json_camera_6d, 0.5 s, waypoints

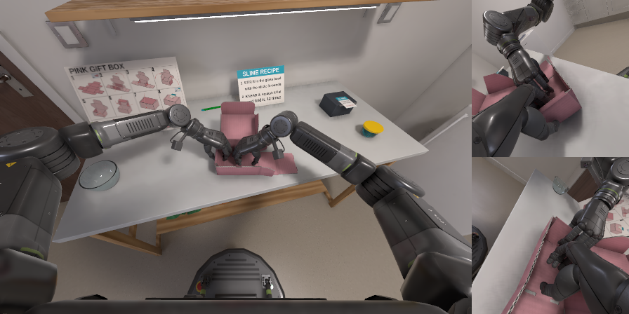R 43 22 629, 1 61 79, -100 -7 7, 39, tips 15 20 124, 21 74 125, 4 74 126, -13 75 122, -27 77 110. L -66 2 628, 8 61 79, -100 2 9, 21, tips 16 -29 124, 21 -66 125, 4 -65 125, -12 -64 122, -27 -63 109. Base. Head 0 48. Camera 1331, 0 -61 -79
{"right": {"position": [0.043, 0.022, 0.629], "rotation": [-0.098, 0.792, -0.603, -0.995, -0.070, 0.069], "gripper": 0.039, "thumb": [0.015, 0.020, 0.124], "index": [0.021, 0.074, 0.125], "middle": [0.004, 0.074, 0.126], "ring": [-0.013, 0.075, 0.122], "little": [-0.027, 0.077, 0.110]}, "left": {"position": [-0.066, 0.002, 0.628], "rotation": [-0.044, 0.790, -0.612, -0.996, 0.016, 0.093], "gripper": 0.021, "thumb": [0.016, -0.029, 0.124], "index": [0.021, -0.066, 0.125], "middle": [0.004, -0.065, 0.125], "ring": [-0.012, -0.064, 0.122], "little": [-0.027, -0.063, 0.109]}, "base": [0.000, 0.000, 0.000], "head": [0.002, 0.830]}

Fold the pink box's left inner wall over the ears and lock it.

{"right": {"position": [0.043, -0.023, 0.563], "rotation": [-0.094, 0.788, -0.608, -0.996, -0.071, 0.063], "gripper": 0.040, "thumb": [0.015, 0.020, 0.124], "index": [0.021, 0.074, 0.125], "middle": [0.004, 0.074, 0.125], "ring": [-0.013, 0.075, 0.122], "little": [-0.027, 0.077, 0.110]}, "left": {"position": [-0.068, 0.005, 0.630], "rotation": [-0.044, 0.789, -0.613, -0.994, 0.029, 0.109], "gripper": 0.020, "thumb": [0.015, -0.029, 0.124], "index": [0.021, -0.065, 0.125], "middle": [0.004, -0.065, 0.125], "ring": [-0.012, -0.063, 0.122], "little": [-0.027, -0.062, 0.109]}, "base": [0.000, 0.000, -0.001], "head": [0.004, 0.832]}
